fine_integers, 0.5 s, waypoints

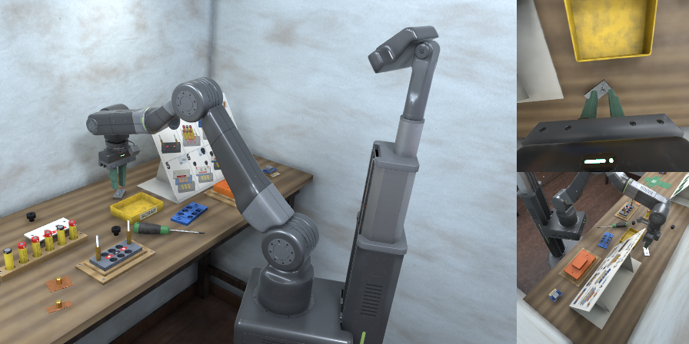R 646 -251 873, 0 0 -100, 41 91 1, 20. Base. Camera 15 1059 1587, 12 -90 -41, -98 -17 8
64645,-25123,87275,6614,30681,76,1972,0,0,0

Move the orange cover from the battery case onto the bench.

58887,-21762,92785,6516,30163,-186,5972,-7,-1,0
